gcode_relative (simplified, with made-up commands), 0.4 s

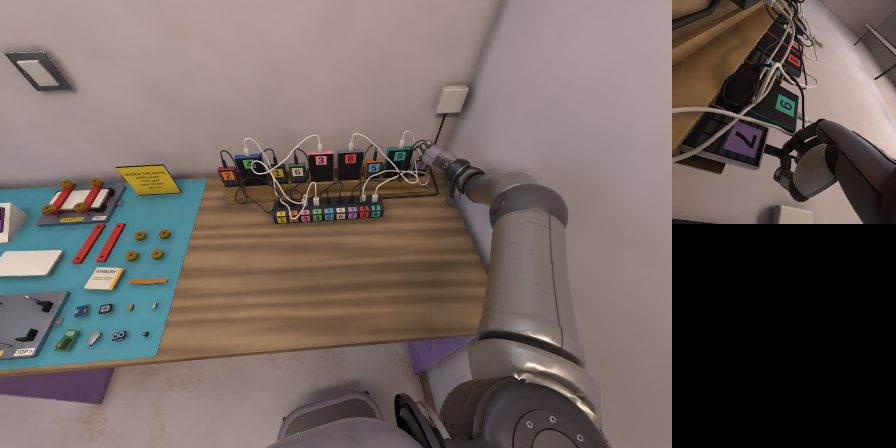R 671 -427 995, 94 -25 -23, 32 87 37, 0, tips 12 38 86, 15 46 93, 5 38 52, -9 36 47. Base. Head -15 53. Camera 118 -18 1486, 58 -15 -80, -26 -97 0

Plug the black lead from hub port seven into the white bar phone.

G91 G1 X1.1 Y1.2 Z15.9 A0.0 B0.0 C0.0 S0.1
M100 (thumb) -0.6 -4.8 3.3
M100 (index) -1.3 5.1 4.5
